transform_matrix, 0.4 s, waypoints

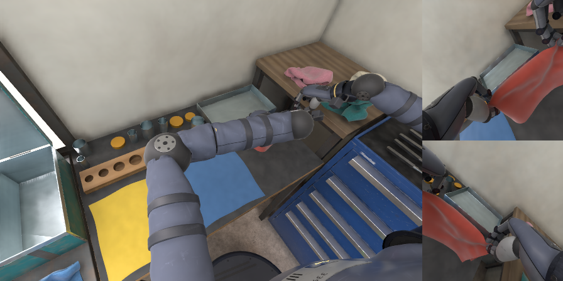R 556 -312 162, 10 3 -99, 94 31 10, 0, tips 17 41 123, 24 54 125, 6 53 125, -10 43 56, -21 42 51. L 519 -118 136, 10 1 -100, -99 -7 -10, 0, tips 15 -34 125, 23 -48 125, 7 -50 126, -10 -43 56, -22 -42 51. Base. Camera 170 213 665, 55 -26 -80, -33 -94 8
right matrix: -0.315 0.944 0.097 0.556 0.949 0.313 0.027 -0.312 -0.005 0.101 -0.995 0.162; gripper: 0.000; thumb: 0.017 0.041 0.123; index: 0.024 0.054 0.125; middle: 0.006 0.053 0.125; ring: -0.010 0.043 0.056; little: -0.021 0.042 0.051
left matrix: 0.072 -0.993 0.096 0.519 -0.997 -0.072 0.009 -0.118 -0.002 -0.096 -0.995 0.136; gripper: 0.000; thumb: 0.015 -0.034 0.125; index: 0.023 -0.048 0.125; middle: 0.007 -0.050 0.126; ring: -0.010 -0.043 0.056; little: -0.022 -0.042 0.051
base: 0.000 0.000 0.000

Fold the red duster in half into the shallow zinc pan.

right matrix: -0.315 0.944 0.104 0.561 0.949 0.312 0.037 -0.312 0.003 0.110 -0.994 0.164; thumb: 0.016 0.046 0.122; index: 0.022 0.052 0.124; middle: 0.006 0.050 0.123; ring: -0.010 0.043 0.057; little: -0.021 0.042 0.052
left matrix: 0.072 -0.992 0.104 0.523 -0.997 -0.072 0.011 -0.117 -0.003 -0.105 -0.995 0.139; thumb: 0.016 -0.054 0.119; index: 0.021 -0.040 0.122; middle: 0.006 -0.041 0.121
